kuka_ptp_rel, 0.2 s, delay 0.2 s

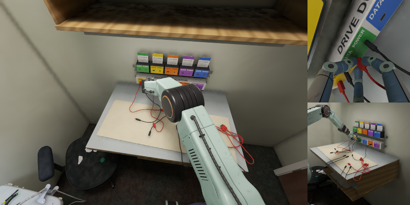R joints -29 63 60 -81 24 -83, 753 326 918, 78 0 -63, -63 -2 -78, 11, tips 0 -12 147, 13 7 147, -13 7 147. Torso joints 306. Base. Head 8 50. Camera 46 221 1555, 64 9 -76, 14 -99 0

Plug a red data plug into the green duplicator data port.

PTP_REL {A1 0.13, A2 0.60, A3 -1.24, A4 1.47, A5 0.01, A6 -1.67}
GRIP(21.8)
SET_index({index_x -1.0, index_y 0.2, index_z 0.0})
SET_middle({middle_x 1.0, middle_y -0.4, middle_z -0.5})
